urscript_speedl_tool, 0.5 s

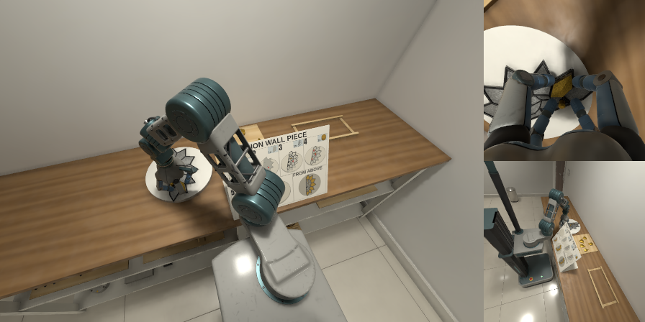R -266 690 411, 0 100 2, -83 1 -56, 48, tips 0 -37 158, 33 0 157, 0 30 156, -34 0 157. Base. Camera 741, 0 79 62, 100 0 0

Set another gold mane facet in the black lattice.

speedl(in_tool([-0.011, -0.155, -0.049, 0.00, 0.00, 0.02]), a=5)
rq_move(164)
set_thumb([0.000, -0.004, 0.000])
set_index([0.009, 0.000, 0.000])
set_middle([0.000, 0.016, 0.002])
set_ring([-0.008, 0.000, 0.000])
set_base([0.000, 0.000, 0.000])
